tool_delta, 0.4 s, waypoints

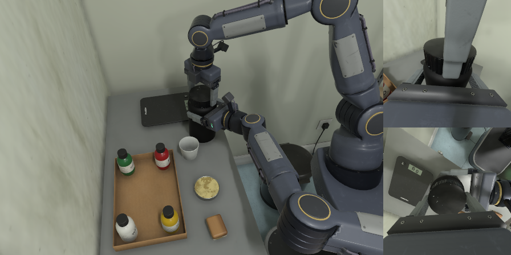R 18 581 683, 0 100 0, 71 0 -70, 86. L 16 638 686, -66 26 70, 73 0 68, 95. Camera 771, -2 73 68, 100 3 0

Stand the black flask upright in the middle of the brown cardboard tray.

R500499502500501515490 L500500500502500500490
